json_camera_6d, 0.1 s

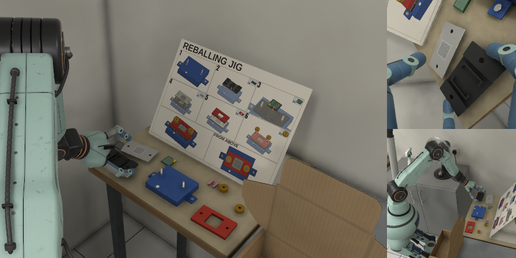R -200 67 1189, 49 15 86, -41 91 8, 96, tips 0 -46 147, 55 26 147, -55 25 147. Camera 1608, 4 -80 -59
{"arm": {"position": [-0.200, 0.067, 1.189], "rotation": [0.769, 0.395, -0.503, -0.414, 0.907, 0.078], "gripper": 0.096, "thumb": [0.000, -0.046, 0.147], "index": [0.055, 0.026, 0.147], "middle": [-0.055, 0.025, 0.147]}}

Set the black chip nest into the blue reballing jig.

{"arm": {"position": [-0.199, 0.064, 1.186], "rotation": [0.769, 0.395, -0.503, -0.414, 0.907, 0.078], "gripper": 0.081, "thumb": [0.000, -0.045, 0.146], "index": [0.037, 0.022, 0.147], "middle": [-0.037, 0.021, 0.147]}}
